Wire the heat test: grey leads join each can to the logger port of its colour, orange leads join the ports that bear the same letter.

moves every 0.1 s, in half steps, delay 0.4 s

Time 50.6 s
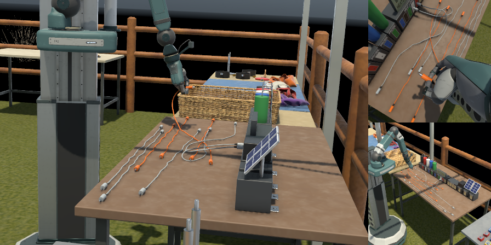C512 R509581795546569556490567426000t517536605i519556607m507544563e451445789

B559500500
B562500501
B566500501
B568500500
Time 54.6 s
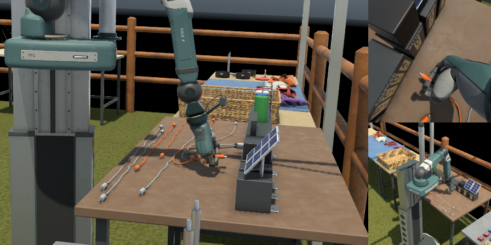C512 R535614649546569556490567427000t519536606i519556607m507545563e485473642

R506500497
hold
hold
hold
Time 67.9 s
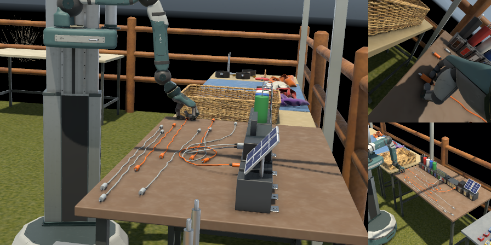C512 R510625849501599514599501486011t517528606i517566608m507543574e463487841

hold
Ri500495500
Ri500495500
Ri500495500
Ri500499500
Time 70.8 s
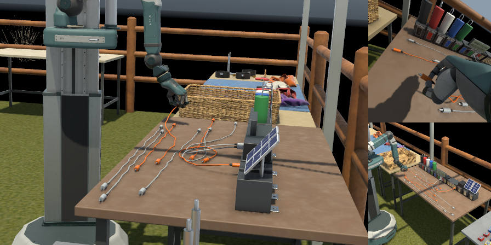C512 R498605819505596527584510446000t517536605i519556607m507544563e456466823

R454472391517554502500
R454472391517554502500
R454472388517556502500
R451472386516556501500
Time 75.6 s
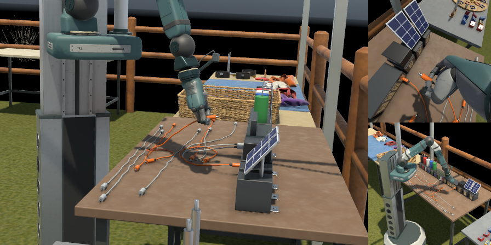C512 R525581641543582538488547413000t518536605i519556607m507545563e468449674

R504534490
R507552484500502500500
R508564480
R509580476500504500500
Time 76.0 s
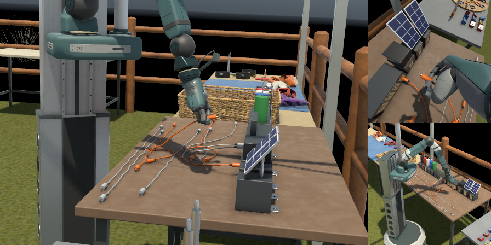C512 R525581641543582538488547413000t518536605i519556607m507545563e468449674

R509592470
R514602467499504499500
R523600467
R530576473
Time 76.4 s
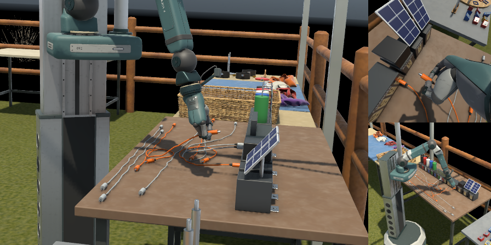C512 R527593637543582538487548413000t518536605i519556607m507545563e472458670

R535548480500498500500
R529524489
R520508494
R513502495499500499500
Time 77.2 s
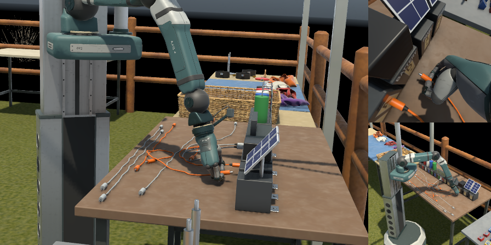C512 R537620629544581538486548413000t518536605i519556607m507545563e480488664

hold
R506494497506494511500
R510490495512488519500
R511490494514486524500
R511492494515488522500
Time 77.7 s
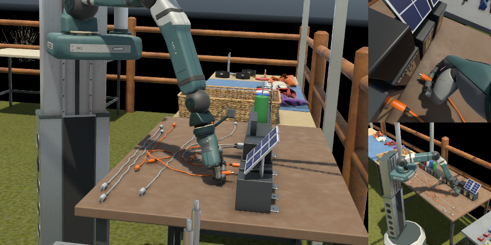C512 R538620629544581538486548413000t518536605i519556607m507545563e480489664

R510494495509492514500
R507496498
R507498498501500501500
R508500500
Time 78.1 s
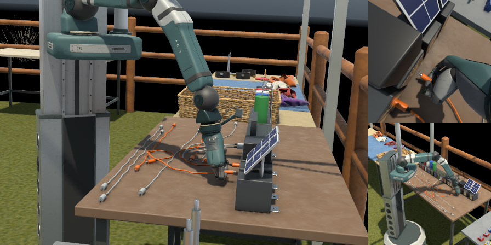C512 R539618628531583546486552416000t518536605i519556607m507545563e480491664

R510500498
R510500498
hold
hold
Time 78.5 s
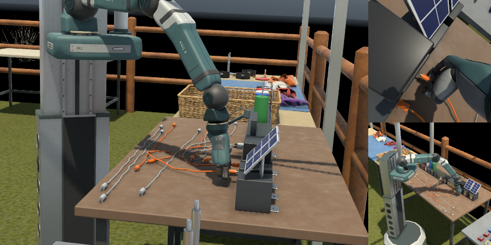C512 R541617628524582551486555418000t518536605i519556607m507545563e481495664

R507498498
hold
hold
hold
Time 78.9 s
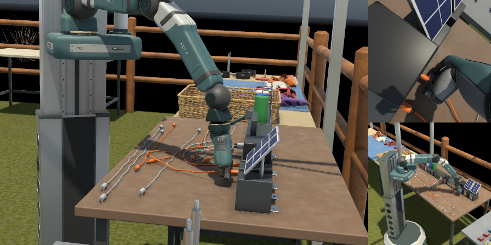C512 R542618628524582551485555418000t518536605i519556607m507545563e481497664

R508498500
R513496501
R517496499
R518496498
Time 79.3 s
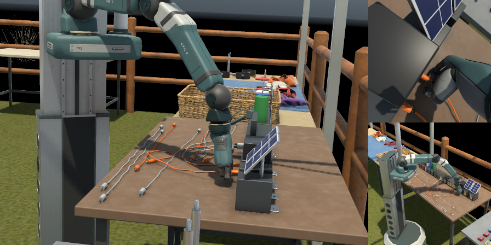C512 R542618628524582551485555418000t518536605i519556607m507545563e481497665

R521496498
R521496498
Rt503521487i505479485
hold
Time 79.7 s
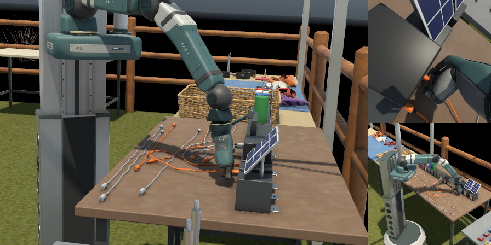C512 R543618628524582552485556418000t518536605i519556607m507545563e481497665

hold
R506496500t502511494i502488493
R497498500500500500500t501500500i500499500
Rt500497501i498501500
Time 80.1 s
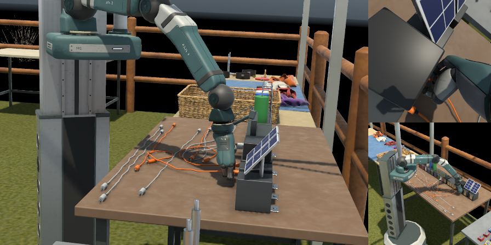C512 R544618628524582552485556418000t517536605i519557607m507545563e481499665

R500494500t499495501i496502499
R488484492500502500500t500493502i499506499m500499503
R475470482500504500500t500495501i498506499m500499507
R458458480499502499500t501498500m500498507
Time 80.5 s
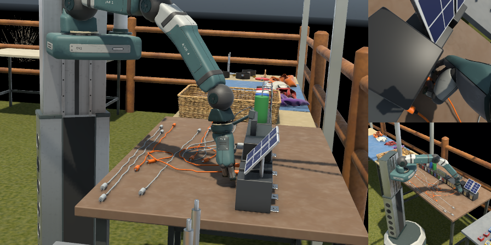C512 R544618628525582551484556419000t517536605i523558608m507545563e481498665

R446452485496498496500i499501500m499500506
R432452508490484493500m499500504
R428456537484468493500m500500503
R448472561481456494500m500500502
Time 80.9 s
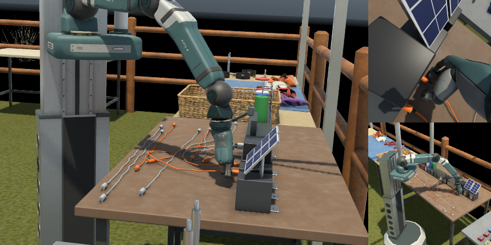C512 R541614626525582551483556419010t517529607i518564608m507544566e480494664

R476488576480450495500
R496498581480448495500
R506502579480448495500
R507504578477448495500
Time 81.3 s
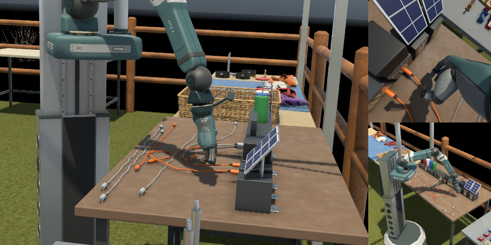C512 R528604628523585547496550413011t517529606i517565608m506543573e475474663

R507502578477448495500
R507502578477448495500
R506504579477450495500
R507506580477450495500
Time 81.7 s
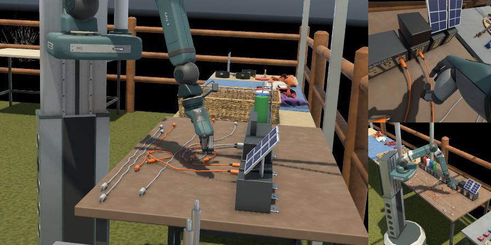C512 R524603644510591540532535412011t517529606i517565608m506543574e477466670

R507510580476450494500
R504526578476454494500
R504540569480458495500
R505542548484470496500
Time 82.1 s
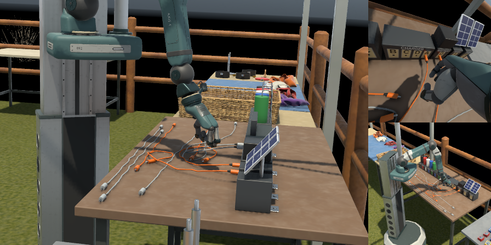C512 R525604659501597525566518427011t517529606i517565608m506543574e481464678

R502538527490482496500
R500530511494490497500
R499524504
R499522501499498499500
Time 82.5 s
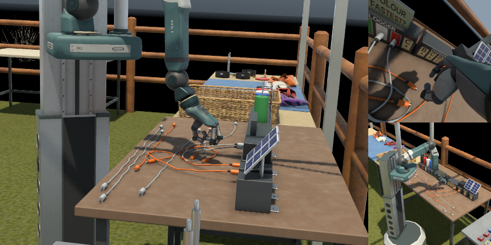C512 R525609674499600507588504453011t517529606i517565608m506543574e487468686

R500522500
R501516499500500500500
R500510500
hold
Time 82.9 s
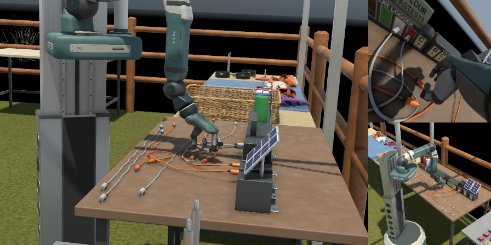C512 R525616678501600502592500461011t517529606i517565608m506543574e490475687

hold
hold
R502508504503502500500
R504514507504504498500
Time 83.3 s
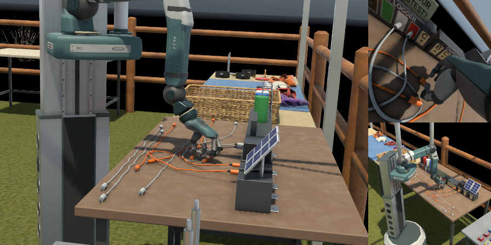C512 R526620678501600501592500461011t517529606i517565608m506543574e491479687

R505518510
R505518510500498500500
R503516508
R502514504
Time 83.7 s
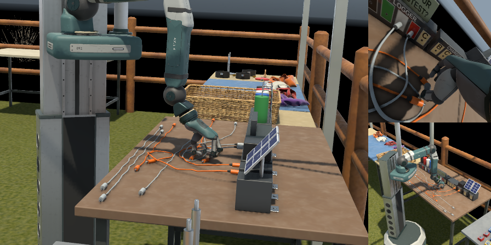C512 R526621678501600502592500460011t517529606i517565608m506543574e492480687

R500508503500500500500
hold
hold
hold
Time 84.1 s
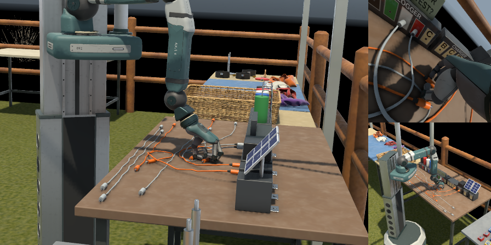C512 R527625680501600503592500461011t517529606i517565608m506543574e493484688

R500502500t500505500i500496500
R500504500
Ri500496500
Ri500496501
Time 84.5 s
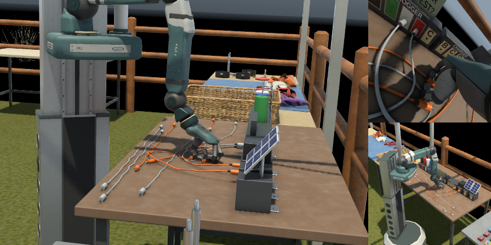C512 R527625680501600503592500461011t517529606i518565607m506543574e493485688

Ri500496501
Rt500498500i500496500
Rt500497500i500498500
Rt501508496i501492496m500500499
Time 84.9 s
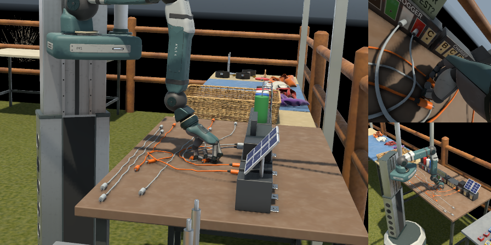C512 R527625680501600503592500461005t517533606i518562607m506543574e493485688

R497500500t502518491i503485491m500500497
R497490500t503524486i504480486m500500497
R500476500497494503500i504481487m500500497
R501464501493486507500m500500497
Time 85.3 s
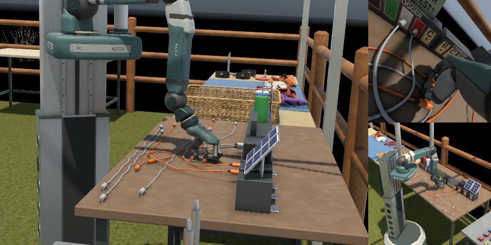C512 R527625680502600503592500461004t517532606i518559607m506543574e493485688

R504458501488474516500m500500497
R506458503484462523500i504480486m500500497
R506460503481456526500m500500497
R507464504482454525500
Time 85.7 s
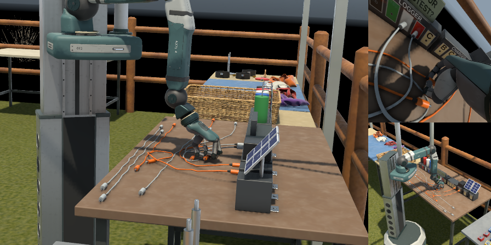C512 R527622680500600501593501464000t517537604i519557607m506543570e493482689

R507466504482452525500m500500497
R506468503485452525500
R506470503487452523500
R507472504488452522500m500501499
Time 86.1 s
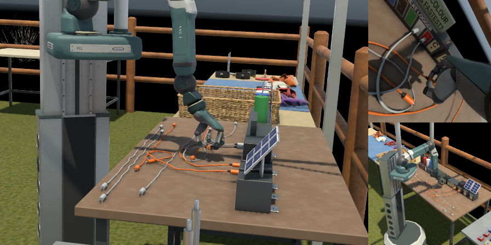C512 R527613680485598487599514491000t517537605i519558607m506543566e491472691

R506472503488452522500
R506472503489450520500
R503474503491450522500
R503474503492450520500
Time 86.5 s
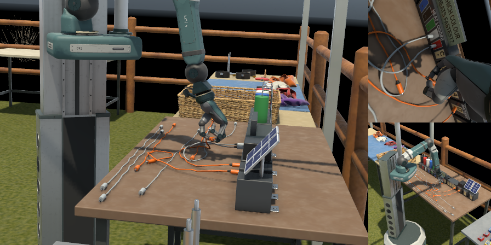C512 R528606680477592468592532524000t517537605i519558607m506544563e489465694

R504472501494450519500
R504470501495450520500
R504470501497450521500
R503470500498450520500
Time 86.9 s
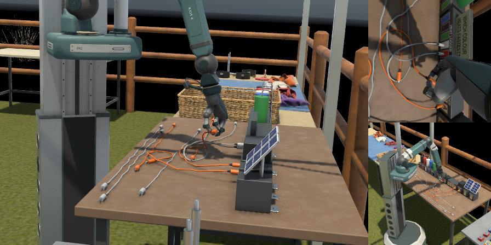C512 R529600680478585452571548552000t517537605i519558607m506544563e488461697

R504468498499448518500
R504466498501448517500
R504464498502450518500
R504460498503452517500
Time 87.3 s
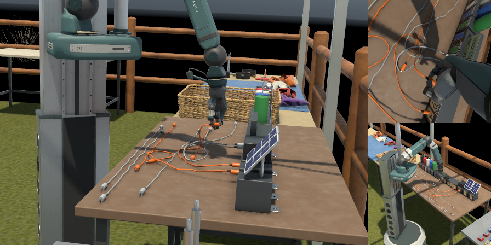C512 R531593680486580442539558572000t517537605i519558607m506544563e487458699

R503466497505462513500
R503474497503472508500
R503484500503486506500
hold
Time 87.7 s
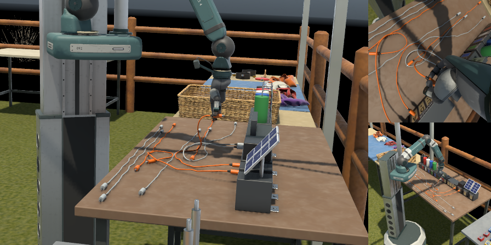C512 R532585680499580440501560580000t517537605i519558607m506544563e486455700

R500500500500500500500
hold
R500500500 B500500498
B503500491
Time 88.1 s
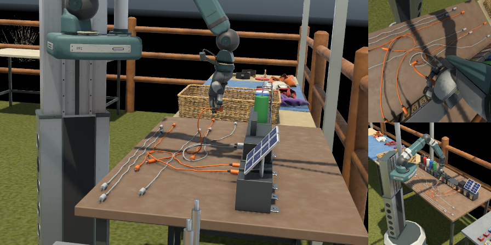C512 R533581680505581442483558580000t517537605i519558607m506544563e484453701

B508500476
B514500460
R498502493 B519499446
B523499437
R497500497 B524499433
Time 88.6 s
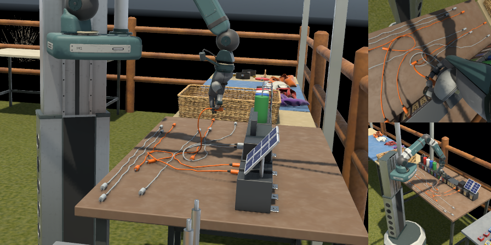C512 R533581678504581442484558580000t517537605i519558607m506544563e484453700

B524499433
B522499436
B519499445
B515499458
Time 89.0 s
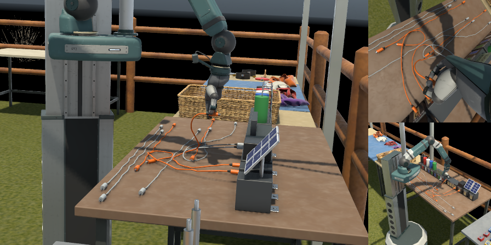C512 R526581652495581442496558581000t517537605i519558607m506544563e481453681

B509499475
R502498504
R503498506
hold
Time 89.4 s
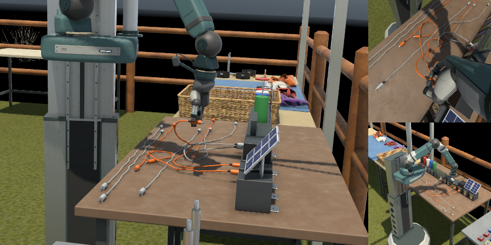C512 R511581622484581444512558581000t517537605i519558607m506544563e473453659

hold
hold
hold
hold
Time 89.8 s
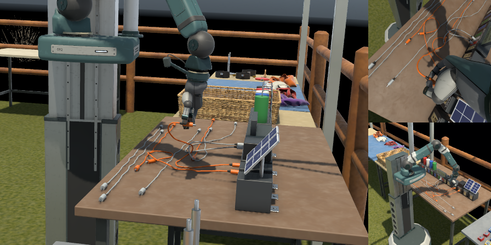C512 R507581616482581444516558580000t517537605i519558607m506544563e470453654

R500498500 B500500500
R500488500e500488500
R500472500e500472500
R499460501e500460500
